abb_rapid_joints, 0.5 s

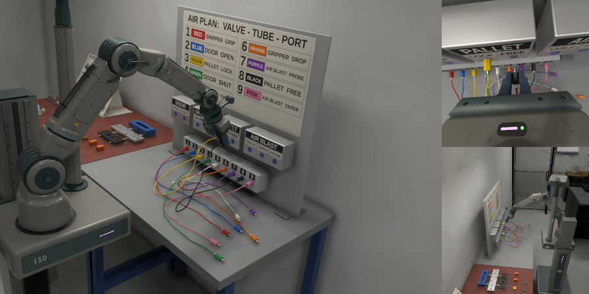R joints -83 32 3 90 0 28 -5, 110 660 1073, 1 50 -87, 100 -1 0, 14. Torso joints 574. Base. Camera 1134 -387 1686, -65 65 -40, 68 73 8
MoveAbsJ [-82.6,32.5,3.4,90.2,0.5,27.6,-4.7], vmax, fine, tool0;
g_MoveTo 14.5;
Set_torso [573.5];
Set_base [0.0,0.0,0.0];

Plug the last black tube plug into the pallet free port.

MoveAbsJ [-82.9,33.8,3.3,87.9,0.3,28.6,-4.4], vmax, fine, tool0;
g_MoveTo 0.0;
